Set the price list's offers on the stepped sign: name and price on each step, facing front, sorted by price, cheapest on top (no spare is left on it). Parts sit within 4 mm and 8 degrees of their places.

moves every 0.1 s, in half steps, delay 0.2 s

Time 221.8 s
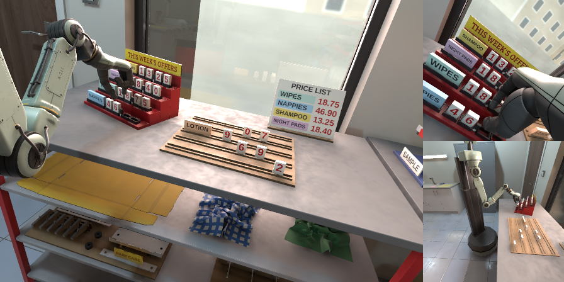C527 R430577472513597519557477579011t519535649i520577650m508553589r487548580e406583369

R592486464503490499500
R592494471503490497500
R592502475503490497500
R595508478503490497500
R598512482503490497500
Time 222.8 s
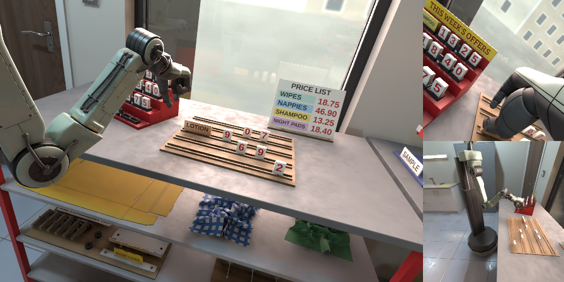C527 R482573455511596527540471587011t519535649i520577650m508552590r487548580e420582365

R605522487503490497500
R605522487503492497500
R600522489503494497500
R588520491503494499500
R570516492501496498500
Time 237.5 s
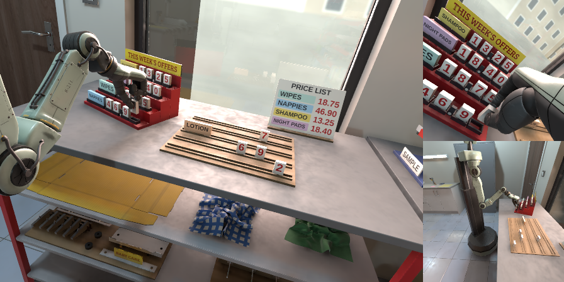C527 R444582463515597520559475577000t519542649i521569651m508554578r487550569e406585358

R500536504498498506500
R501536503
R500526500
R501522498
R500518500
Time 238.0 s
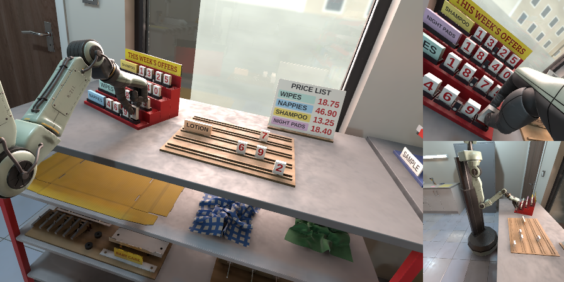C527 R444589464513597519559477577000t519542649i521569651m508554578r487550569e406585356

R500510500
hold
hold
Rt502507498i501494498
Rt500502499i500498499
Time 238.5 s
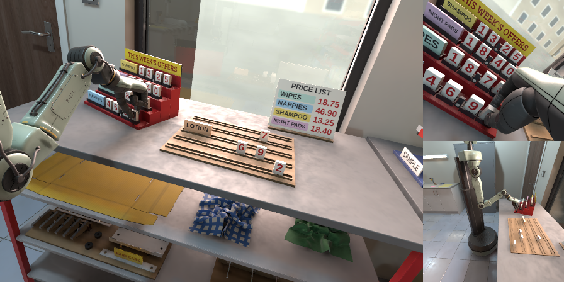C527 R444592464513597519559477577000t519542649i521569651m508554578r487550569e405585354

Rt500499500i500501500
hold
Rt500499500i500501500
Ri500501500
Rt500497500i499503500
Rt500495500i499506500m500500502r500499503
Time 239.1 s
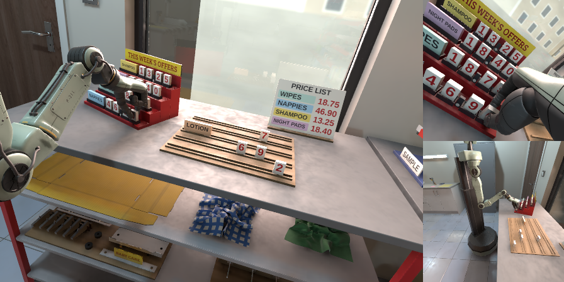C527 R444592464513597519559477577003t519540649i521570651m508554578r487550569e405585354

Rm500498505r500499506
Rm500500504r500499507
Rt501500499i500501499m500498505r500499506
Rm500498505r500499504
Rm500499504
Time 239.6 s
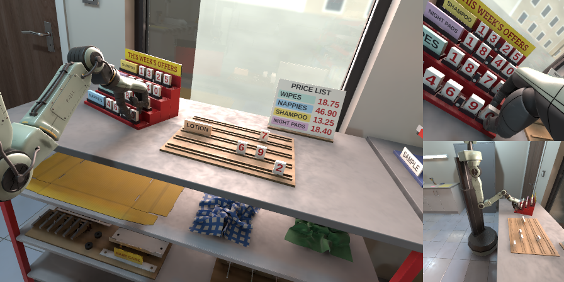C527 R444592464513597519559477577010t519535649i521576651m508552582r487549575e405585354

Rm500500503r500500501
R500498500m500501502r500500501
R500484500
R502468496m500501501
R505452489
R512440481t500497500i500503500
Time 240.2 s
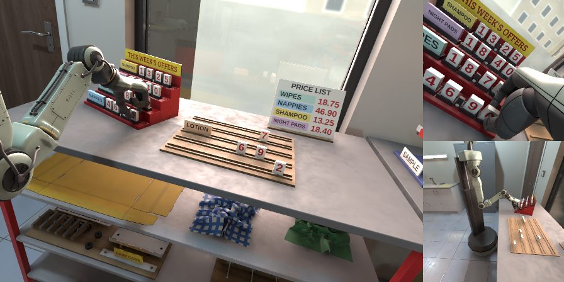C527 R444590464513597519559477577009t520536648i521576650m508551589r487548580e406585354

R528438475t500494500i499506500
R544444471t500491500i499509500
R561462477
R576478488
R589496500
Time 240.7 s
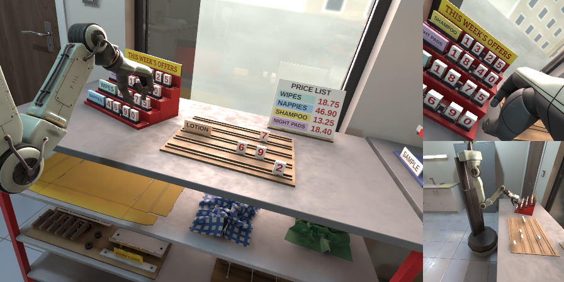C527 R450575458513597519559477577018t520530648i520582650m508552589r487548580e408584360

R592508507
R583514513
R570516514
R549514512
R531510508
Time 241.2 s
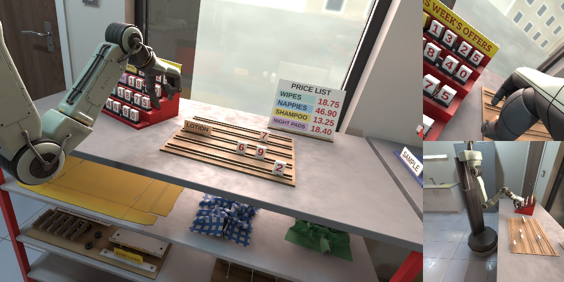C527 R473575458512597519559478578023t520527648i520586650m508552589r487548580e416583367

R516504504
hold
hold
hold
hold
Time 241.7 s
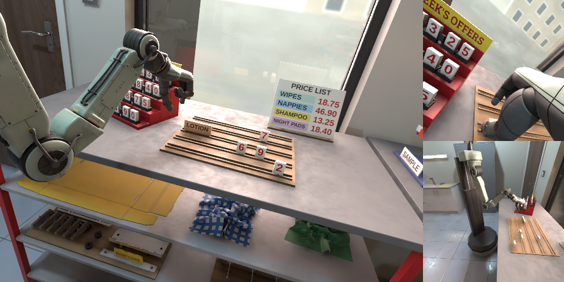C527 R481577459513597519559477577023t520527648i520586650m508552589r487548580e419582369

hold
hold
hold
hold
hold
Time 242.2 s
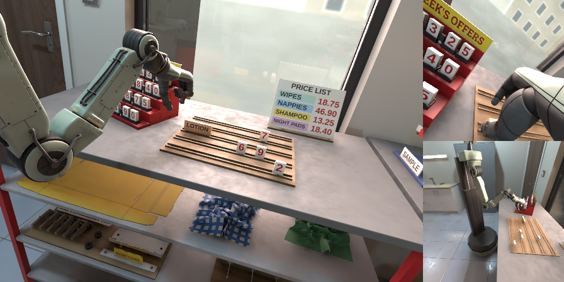C527 R481577459513597519559477577023t520527648i520586650m508552589r487548580e419582369

hold
hold
hold
hold
hold
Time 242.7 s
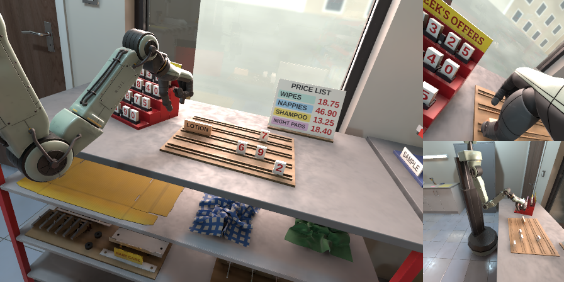C527 R481577459513597519559477577023t520527648i520586650m508552589r487548580e419582369

done
